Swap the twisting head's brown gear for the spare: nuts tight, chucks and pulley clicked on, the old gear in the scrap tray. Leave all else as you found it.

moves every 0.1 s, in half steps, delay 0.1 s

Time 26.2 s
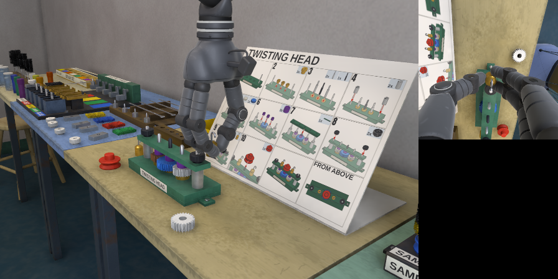C518 R504556408499600501420500440008t500485677i515513678m485517678e507419310

R524576465e551584474
R515574478e547582485
R506562490498498499500
R502546497
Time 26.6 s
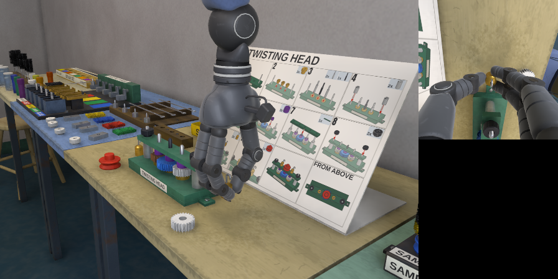C518 R509572401499600500420499440008t500485676i515514678m485517678e518436303

R497530501
R497520501
hold
hold
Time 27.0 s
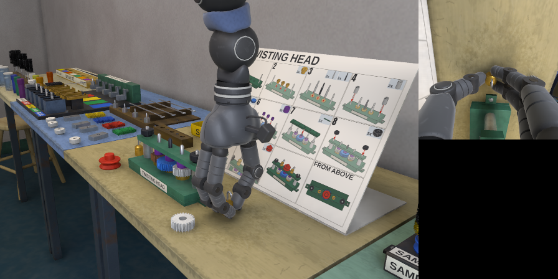C518 R510578400499600500420499440008t500485676i515513678m485517678e521441305

hold
Rt500503499m500497499
Rt500501500i500499500m500499500
Rt500499500i500501500m500501500
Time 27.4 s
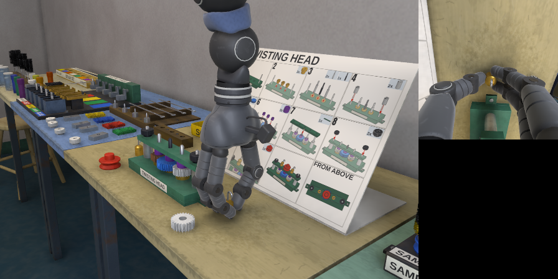C518 R510578400499600500420499440008t500484677i515513678m485517678e521441305

Rt500498500i500503500m500502500
Rt500497500i500504500m500503500
Rt500496500i500505500m500505500
Rt500494500i500507500m500505500
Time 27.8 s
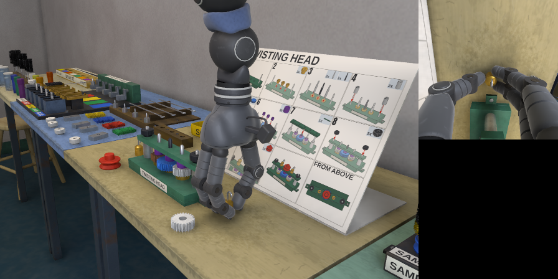C518 R510578400499600500420499440013t500482677i515516678m485520678e521441305

Rt500493500i500506500m500504500
R497496501t500492500i500505500m500503500
R498494499t500490500i500506500m500504500
R498490499t500493500m500503500
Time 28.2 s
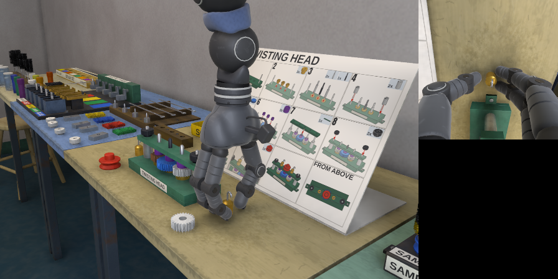C518 R510578400499600500420499440027t500474676i515523678m485524678e521441305

R497476501t500498500
R495460502501502498500t500502500
R494440503501510498500e484470484
R491424508500522500500e483470486
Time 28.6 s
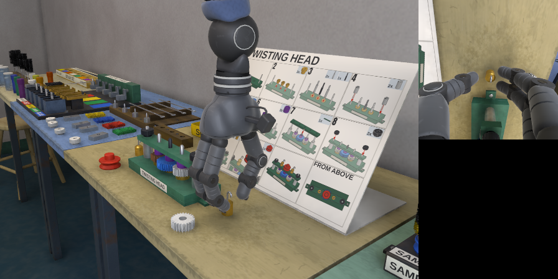C518 R509573400500600500420500441033t500471676i515527678m485527678e520439303

R483416518500550500500e489482491
R476418526500576500500e491486500
R472432530500590500500e490484513
R471448532498592499500
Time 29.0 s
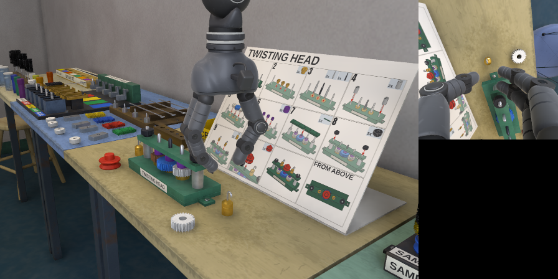C518 R506556404500600501402500478032t500472676i515527678m485527678e516433301

R469462531498592499500
R469474531500594500500e502500524
R472486530501592498500e505504528
R472500530501592498500e509514533
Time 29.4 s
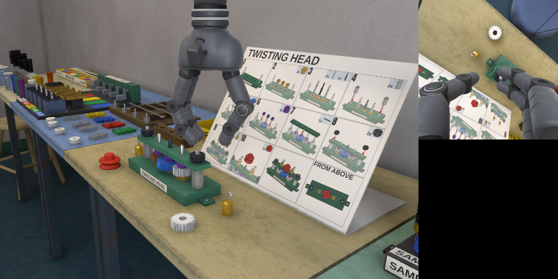C518 R500549410500600500410500544032t500472676i515527678m485527678e515431306

R474518526500582500500e515524531
R480538519500556500500
R490544510500532500500
R494538503
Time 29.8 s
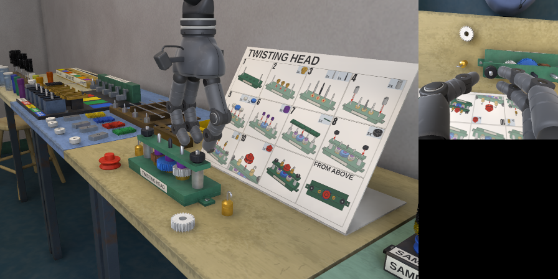C518 R496555415500600499442501582032t500472676i515527678m485527678e517434314

R497522501
R497510501
hold
hold
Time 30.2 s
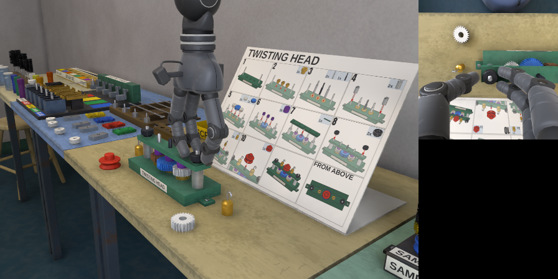C518 R496559415500600499445500584032t500472676i515527678m485527678e520438315

Rt500502500i500498500m500498500
R497498501500498500500t500510500i500490500m500489500
R497498501500492500500t500511500i500489500m500488500
R497498501500486500500t500503499i500498499m500497499
R497496501500474500500t500507496i500494497m500496497
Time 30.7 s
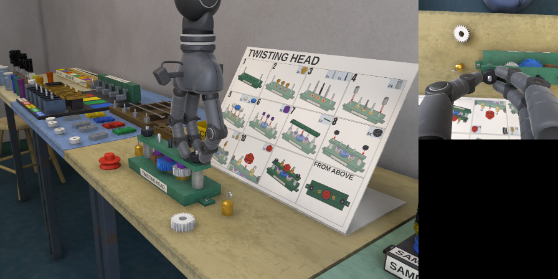C518 R496559415500600500442500581019t500479677i515521679m485519679e520438315

R498498499500460500500t500514494i500489496m500491496e496492500
R497496501500442500500t500510497i500492498m500494498
R497496501500426500500t500509497i500492498m500493498
R497496501500416500500t500510496i500491497e493490501
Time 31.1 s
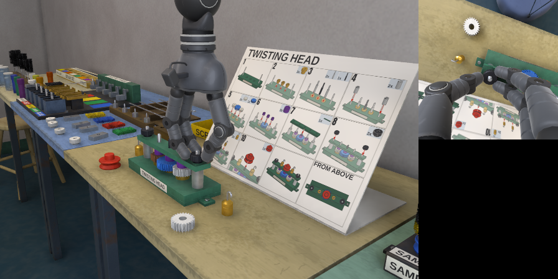C518 R496559415500600500418500558018t500480676i515520678m485519677e519437316

R497496501500414500500t500512495m500492497
R497496501500412500500t500513495i500489496m500490497e492486502
R497496501500412500500t500514495i500488496
R497496501498412499500m500489496
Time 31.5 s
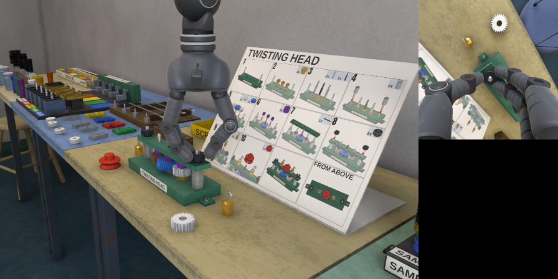C518 R496559416500600500400500499017t500480676i515520678m485519678e517434316

R497496501498416499500e492488502
R498496499500448500500
R497496498500480500500
hold
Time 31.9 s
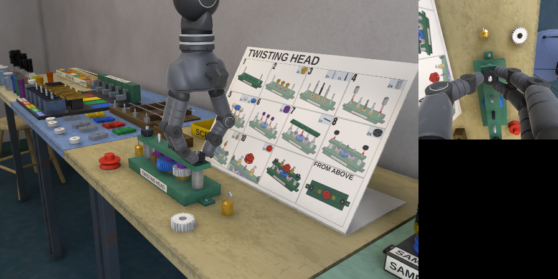C518 R496559416501600501412501453017t500480676i515520678m485519677e516431317

hold
R489498496t500511496i500491497m500492497
R479498497t500504499i500497499m500497499
R469498503t500500499i500501500m500502500
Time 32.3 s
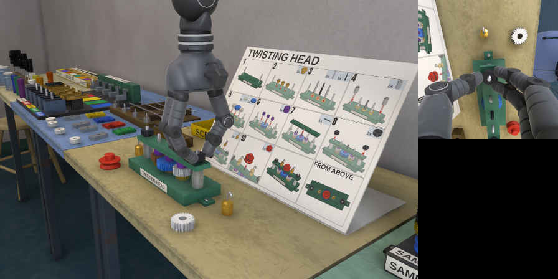C518 R495559416501600501412501452018t500478677i515518677m485517677e516431317

R461498508t500501499i500504500m500505501
R457500508t500503499i500506501m500507501
R459502500t500504498i500506500m500506500e500498512
R462502486t500506498i500504500m500504500e500498500
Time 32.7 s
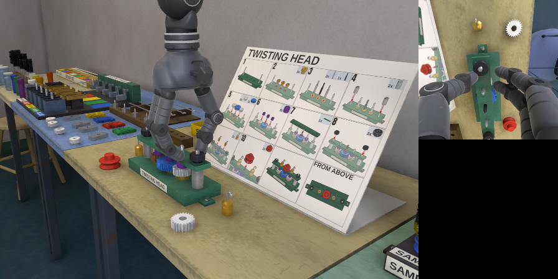C518 R488559418501600501412501452030t500469678i515522677m485521677e515430320

R469502473t500507497i500502500e502502485
R480502461t500507498
R495500456t500505498
R511500460t500502500
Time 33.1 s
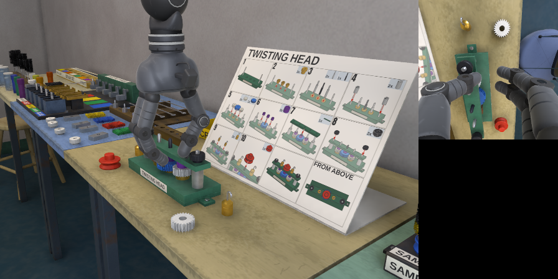C518 R483559413501600501413501452025t500477675i515525677m485524677e514429318

R521498471
R528498486t500497501m500501500
R531498497t500496502m500501501
R530498512t500494502i500501501m500501501e502502501
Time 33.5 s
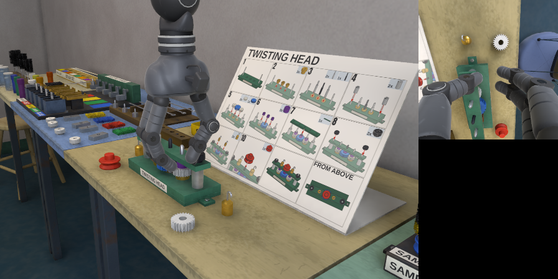C518 R488559407500600501412501452024t500479674i515525677m485525677e515431310

R526498524t500492503
R516498532t500490503
R505498540500500500500t500489503
R491498541t500491502
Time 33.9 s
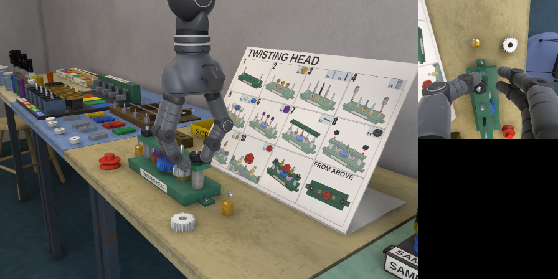C518 R494559410500600500411500453031t500473677i515526678m485525678e516431311

R481500533
R475500525t500501500
R471498516t500503500
R467498506t500505499
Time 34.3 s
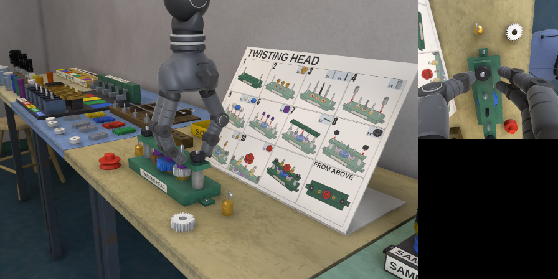C518 R491560417500600500412500453038t500466678i515526678m485525678e516431319

R464498498t500507499e496496507
R465498485t500510498
R470498472t500511497
R484498459t500512497
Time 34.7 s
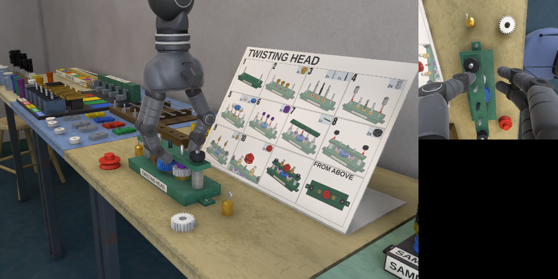C518 R484559417500600501412501452036t500467678i515526678m485525678e514430320

R502498453t500509497
R517500461
R525500475t500499500
R531498490t500496502e503504479
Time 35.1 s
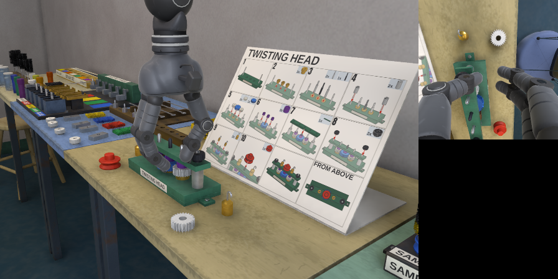C518 R486559408500600501412500453025t500478675i515526678m485525678e515431312

R533496503t500494502m500501500
R530496517t500493502
R521498528t500491503
R512498536t500489503
